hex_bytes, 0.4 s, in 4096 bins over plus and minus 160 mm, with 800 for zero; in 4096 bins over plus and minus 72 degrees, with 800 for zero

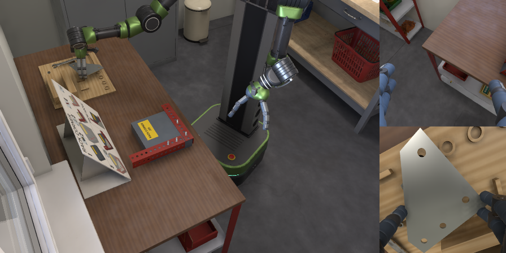R -483 1169 1422, -4 100 -4, 15 -3 -99, 98, tips 0 -58 145, 12 59 147, -12 55 147. L 273 1015 957, -26 77 -59, -85 11 52, 126, tips 0 75 145, 12 -74 147, -12 -74 147. Base. Camera 1229, 3 74 67, 100 -4 0

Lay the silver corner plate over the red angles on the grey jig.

BAF96366C7CE6C373957C8008008008008008008008008007FF8007FE800800800000800800800800800800800800800800800800
